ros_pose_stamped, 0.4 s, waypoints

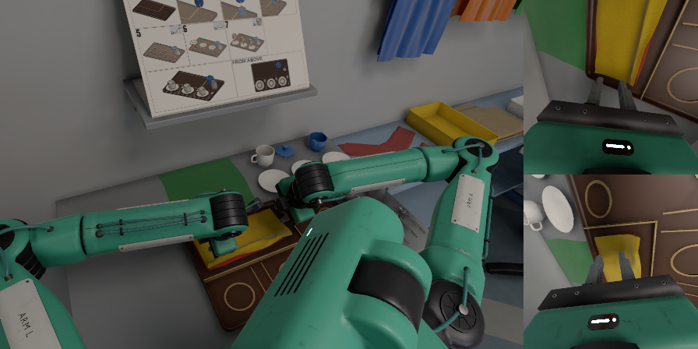R 498 -226 86, 45 0 -89, -89 0 -45, 29. L 492 -20 84, 45 1 -89, -89 0 -45, 30. Base. Camera -21 170 774, 64 -40 -65, -47 -88 8
right_pose: {position: {x: 0.4977, y: -0.2260, z: 0.0861}, orientation: {x: -0.689, y: 0.687, z: -0.162, w: 0.164}}
right_gripper: {position: 0.0294}
left_pose: {position: {x: 0.4920, y: -0.0201, z: 0.0842}, orientation: {x: -0.687, y: 0.688, z: -0.161, w: 0.169}}
left_gripper: {position: 0.0296}
base: {forward: 0.0000, left: 0.0000, turn_left: 0.000}

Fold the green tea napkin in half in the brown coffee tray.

right_pose: {position: {x: 0.5969, y: -0.2205, z: 0.0745}, orientation: {x: -0.688, y: 0.686, z: -0.166, w: 0.170}}
left_pose: {position: {x: 0.5918, y: -0.0149, z: 0.0737}, orientation: {x: -0.688, y: 0.686, z: -0.164, w: 0.170}}
base: {forward: -0.0001, left: 0.0001, turn_left: 0.000}
